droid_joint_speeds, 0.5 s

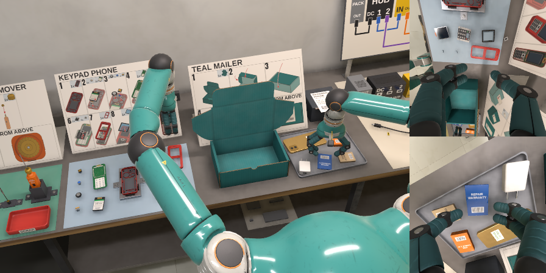R joints 104 71 -71 102 95 -88 -13, 525 -224 44, 0 1 -100, 38 92 1, 52, tips 0 -35 137, 12 34 135, -12 34 135. L joints 131 58 -94 51 -70 97 20, 648 285 187, -1 0 -100, 100 -2 -1, 42, tips 0 32 145, 12 -27 146, -12 -27 146. Torso joints 381. Base. Camera -371 311 1096, 72 -9 -69, -19 -98 -6

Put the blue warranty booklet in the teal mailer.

[-0.02, -0.01, -0.01, -0.01, -0.01, 0.02, 0.01, 0.55, 0.000, -0.006, -0.004, 0.000, 0.005, 0.003, 0.000, 0.005, 0.003, 0.00, 0.00, 0.00, 0.00, 0.00, 0.00, 0.00, 0.66, 0.000, 0.001, -0.001, 0.000, -0.006, 0.000, 0.000, -0.006, 0.000, 0.000, 0.000, 0.000, 0.000]
